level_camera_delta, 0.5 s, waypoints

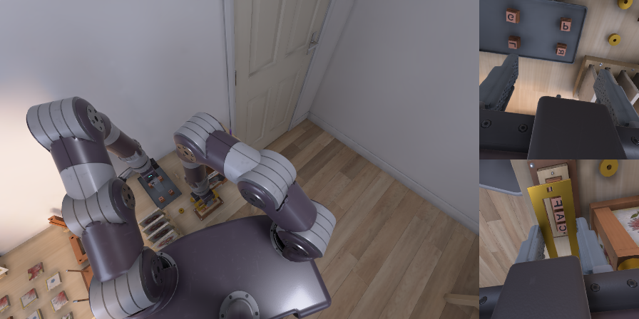R -146 801 295, 1 100 0, -66 1 75, 41. L -363 730 356, 0 100 0, 66 0 -75, 94. Base. Camera 902, 0 85 53, 100 0 0

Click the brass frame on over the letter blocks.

R497536499502501498489 L500500501500500500500 B500500500
